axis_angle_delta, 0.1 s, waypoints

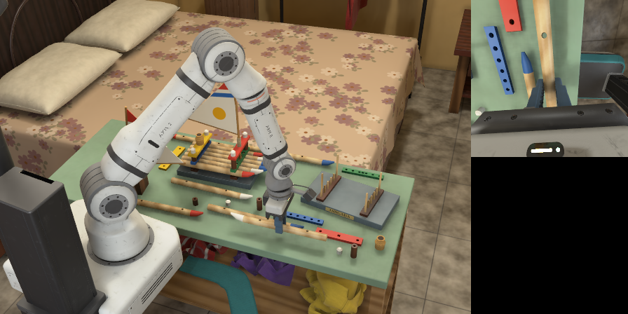R 403 -272 45, 1 0 -100, -99 -12 -1, 19. Camera -648 -779 1154, 69 42 -59, 48 -87 -6

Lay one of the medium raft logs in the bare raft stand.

position: 6.2 -4.0 5.4; rotation: 0.21 0.22 0.95 0.3; gripper: 0.0
